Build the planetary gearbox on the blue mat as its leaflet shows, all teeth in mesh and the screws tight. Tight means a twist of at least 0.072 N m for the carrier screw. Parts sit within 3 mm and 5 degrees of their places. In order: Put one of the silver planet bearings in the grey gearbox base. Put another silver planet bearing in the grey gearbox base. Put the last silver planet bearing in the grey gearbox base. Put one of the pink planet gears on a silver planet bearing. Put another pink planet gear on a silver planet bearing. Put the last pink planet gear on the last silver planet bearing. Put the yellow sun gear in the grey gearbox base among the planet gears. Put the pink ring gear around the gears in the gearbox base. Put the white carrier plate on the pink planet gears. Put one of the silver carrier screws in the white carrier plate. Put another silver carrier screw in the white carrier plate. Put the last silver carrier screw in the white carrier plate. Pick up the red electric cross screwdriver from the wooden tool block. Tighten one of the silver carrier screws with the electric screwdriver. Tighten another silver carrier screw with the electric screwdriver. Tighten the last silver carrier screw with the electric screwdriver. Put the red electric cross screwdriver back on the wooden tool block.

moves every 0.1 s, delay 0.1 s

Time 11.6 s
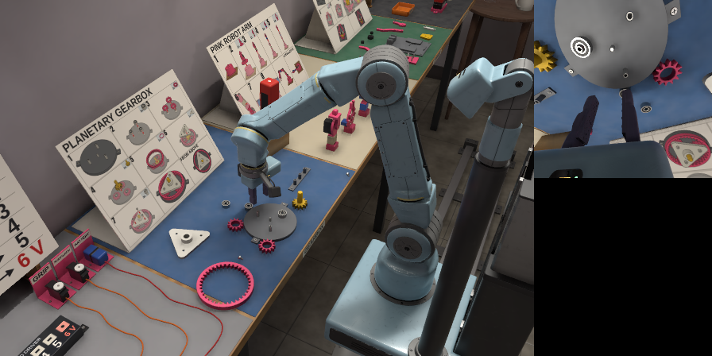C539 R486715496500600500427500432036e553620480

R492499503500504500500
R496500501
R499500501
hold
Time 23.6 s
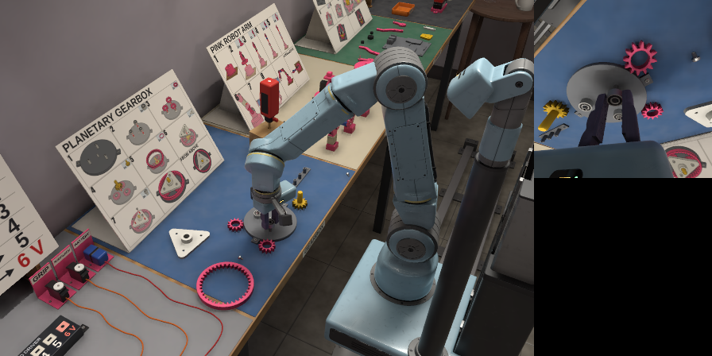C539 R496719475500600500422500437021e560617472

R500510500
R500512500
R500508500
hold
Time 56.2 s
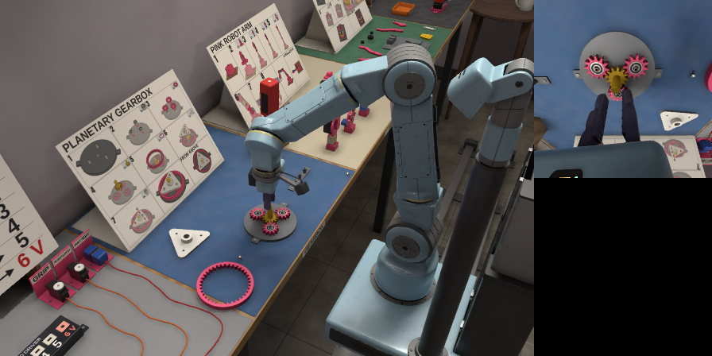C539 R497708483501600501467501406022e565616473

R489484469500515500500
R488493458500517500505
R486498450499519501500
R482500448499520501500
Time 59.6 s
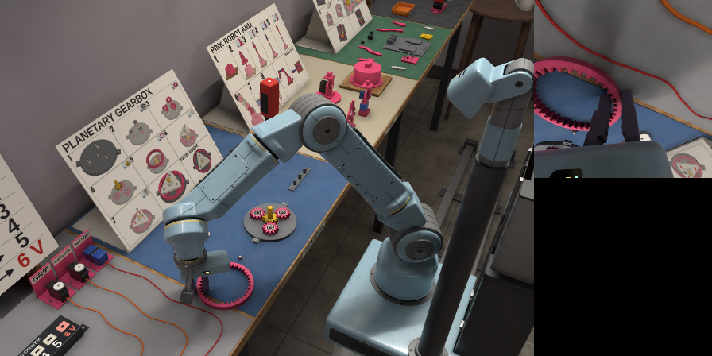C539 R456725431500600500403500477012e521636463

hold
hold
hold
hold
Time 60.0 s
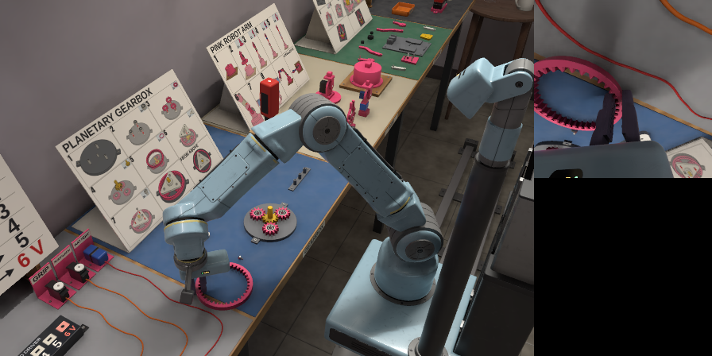C539 R456725431501600500403500477011e521636463

R500493500
R502487501
R510483507
R518484514
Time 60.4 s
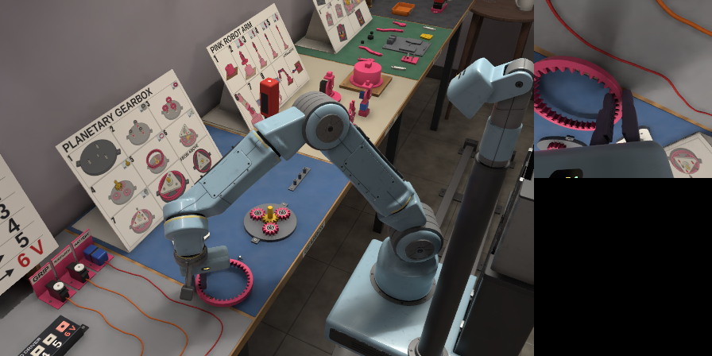C539 R457722432500600500403500477011e522635463

R528484525500499500500
R535486534500497500500
R537486541500496500500
R534486546500494499500
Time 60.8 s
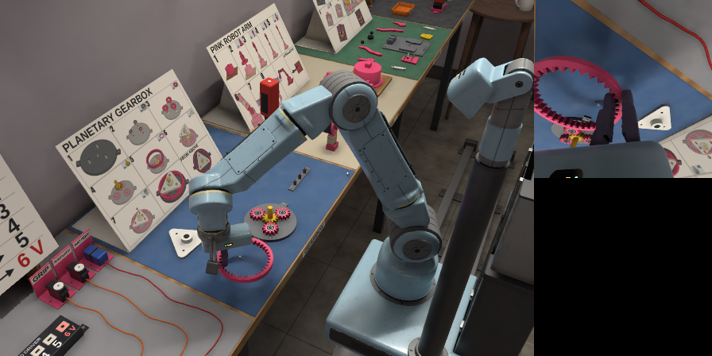C539 R470715444500600499403499475011e535626468

R528486551500492499500
R522487553501491499500
R515489551501490499500
R510491546500490499500
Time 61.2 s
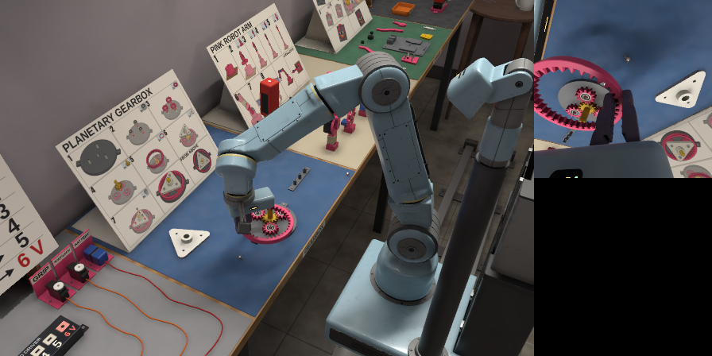C539 R482709466500600500407500463011e552619473

R505494532500492499500
R502497519500495500500
R501499510
hold
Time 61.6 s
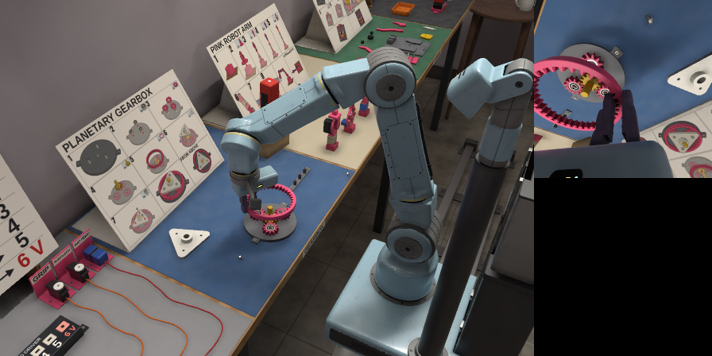C539 R484707478501600499411500454011e556618476

R500499501
hold
hold
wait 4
R500506500
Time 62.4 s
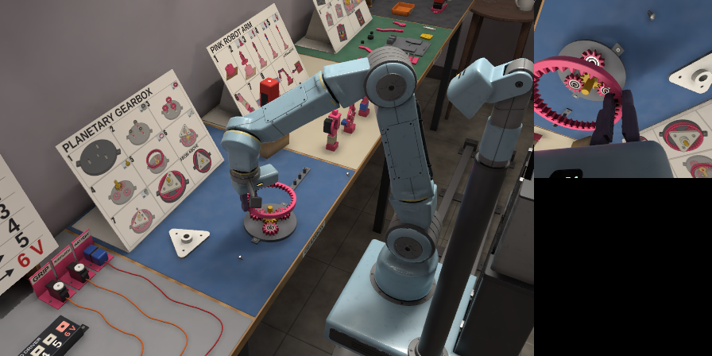C539 R484707479501600499411500454011e556618476

R500512500
R499517500
R500519500
R500519500
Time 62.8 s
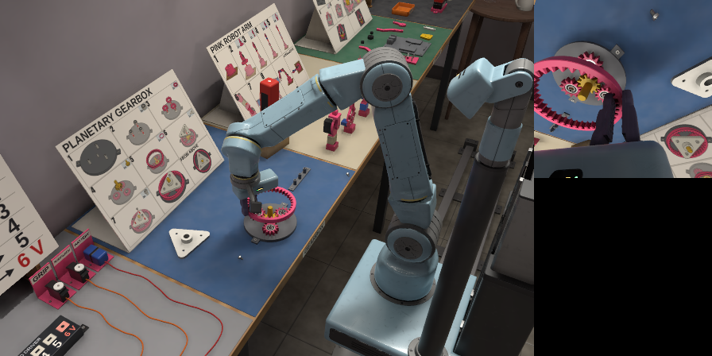C539 R484711479501600499411500454011e554619477

R500518499
R500514500
R500508500
R500506500e497502505
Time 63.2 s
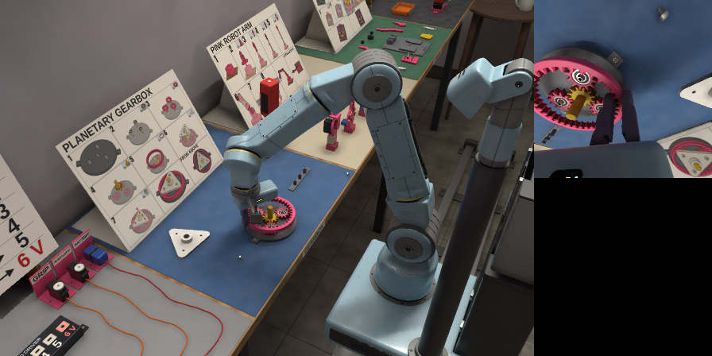C539 R484719479501600499411500454011e550620478

R500507500
R500508500
R500509500
hold
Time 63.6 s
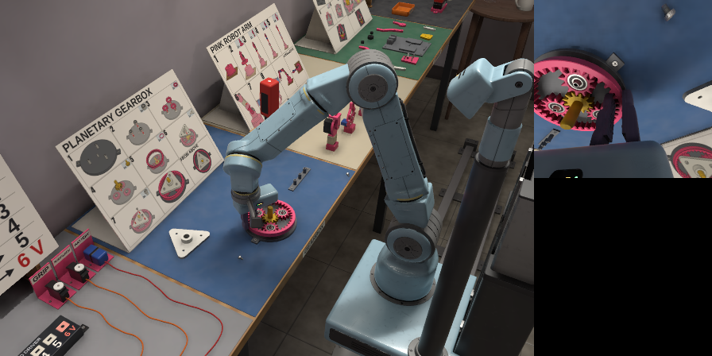C539 R484722479501600499411500454011e548621480

R500502500
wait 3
R500502500501500500510
R500502500501500500509
hold
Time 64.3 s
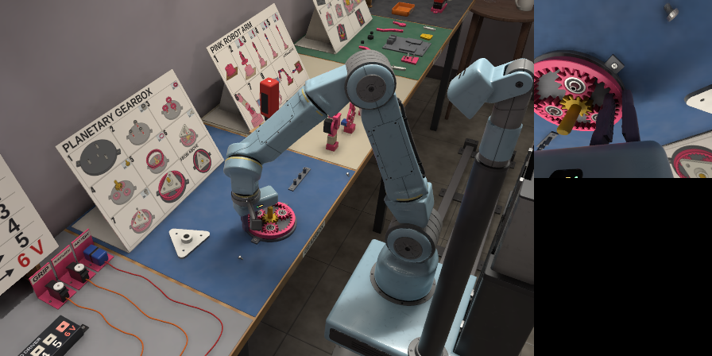C539 R484723479501600500411501454012e548622480

hold
R500497500
R499493500
R498483499
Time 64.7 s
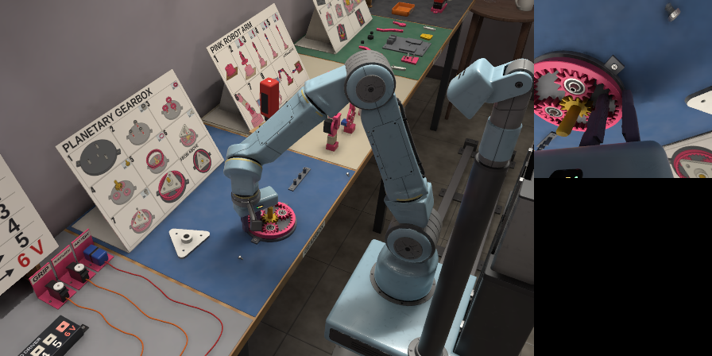C539 R484723478501600500411501454020e548622480

R499471499
R498467498
R494473496
R487483489
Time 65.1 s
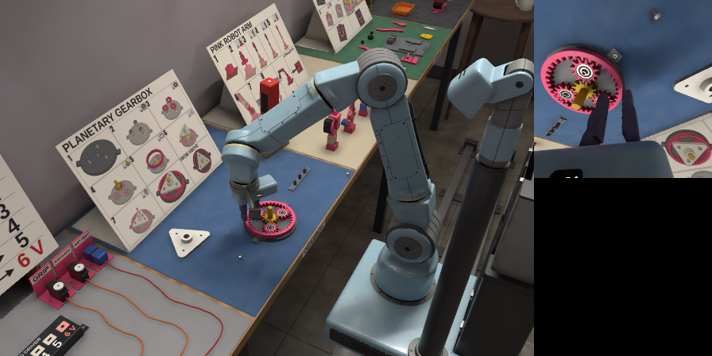C539 R483713478500600500411501454020e553619477

R481493480
R473499473499499500522
R466500470
R460501477500500500500
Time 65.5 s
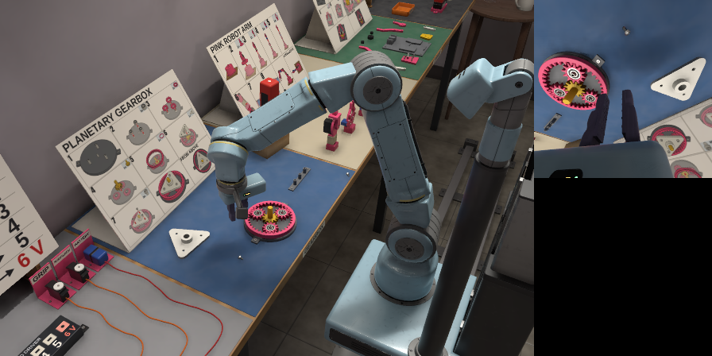C539 R475708470501600500412500453021e548621477

R454501490
R454502503500498500500
R458504509500493500500
R467507509500486501500
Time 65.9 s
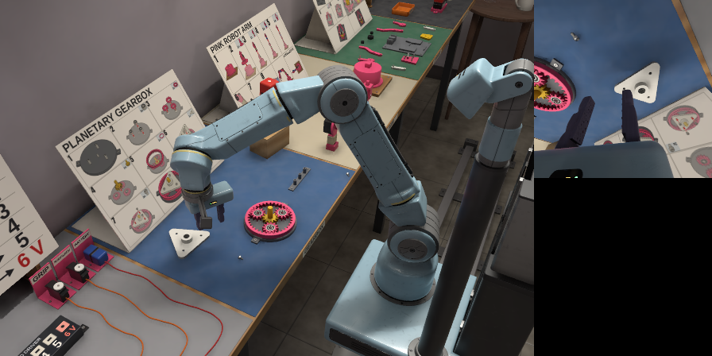C539 R456708465501600500412501452042e531629477

R477511505500480501500
R487511501500481501500
R493508500500486501500
R497504500500492501500
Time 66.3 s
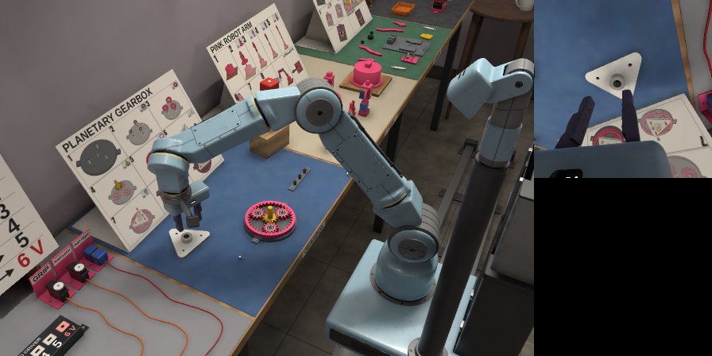C539 R445712468501600500425501434042e521636480

R499502500500496501500
hold
hold
hold
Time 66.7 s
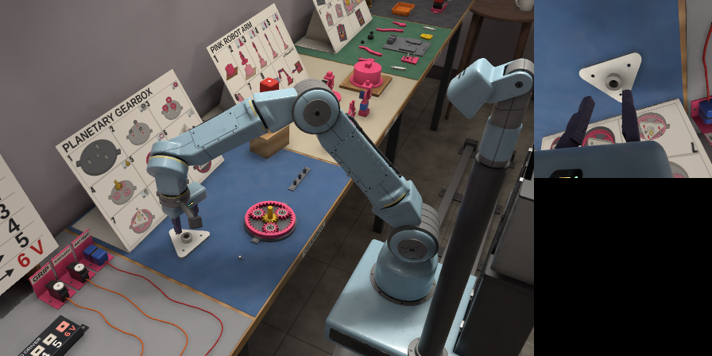C539 R444714468500600500433500426042e521637481

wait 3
R500505500
R500511500e496504505
R499517500
R499519501
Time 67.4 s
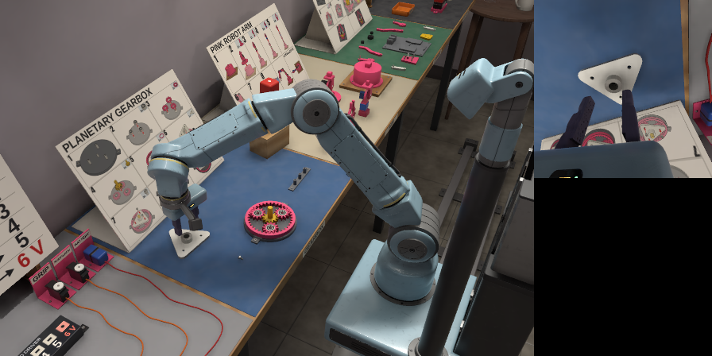C539 R444716468500600500433500426042e520638481

R500517500
R500512500
R500507500
hold
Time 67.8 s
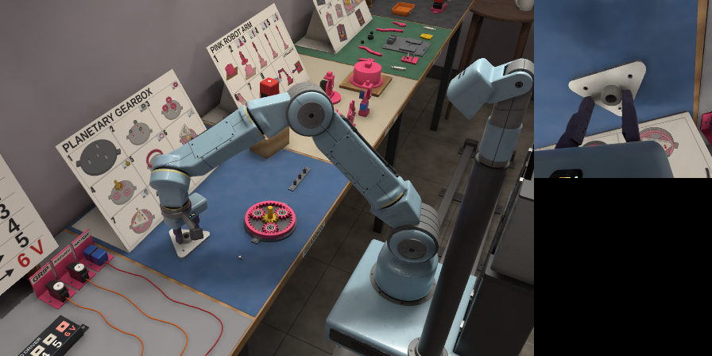C539 R444722468500600500433500426042e518640482

hold
R500500500500500500460
R500500500500500500460
R500500500500500500460
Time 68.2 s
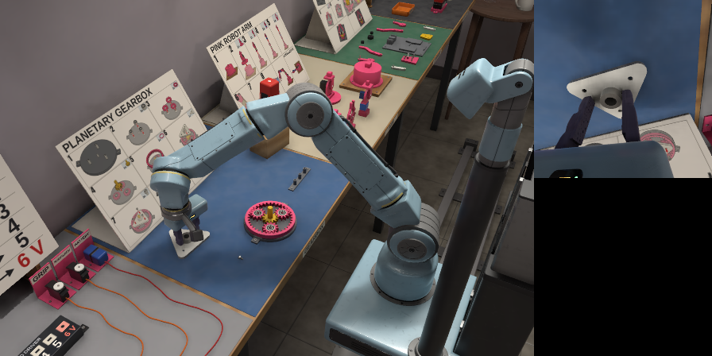C539 R444724468500600500433500426042e517640482

hold
hold
hold
hold
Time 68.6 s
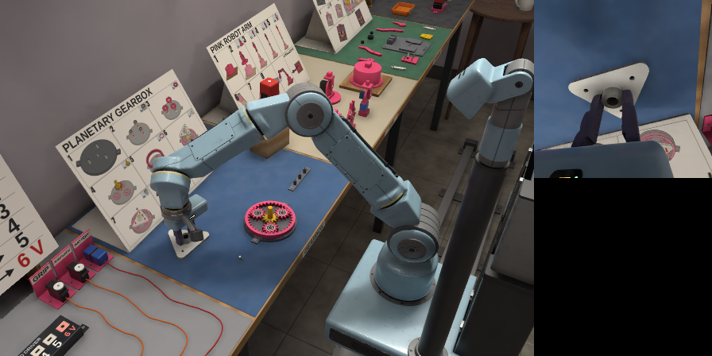C539 R444724468500600500433500426027e517640482

hold
R500493500
R502485500
R508473502500499500500
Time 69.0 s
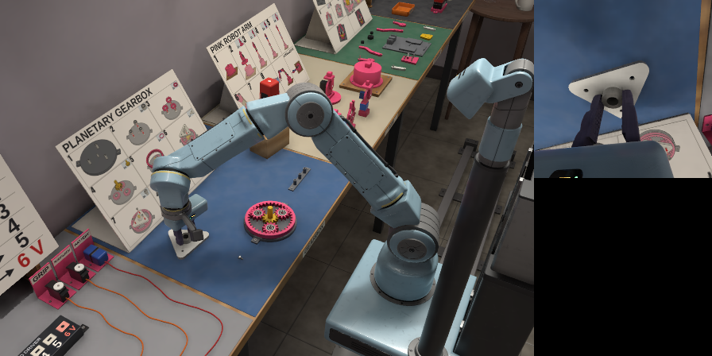C539 R444723468500600500433500426027e518640482

R516465505500498500500
R529469509500497500500
R540479512500496500500
R549489515500496500500
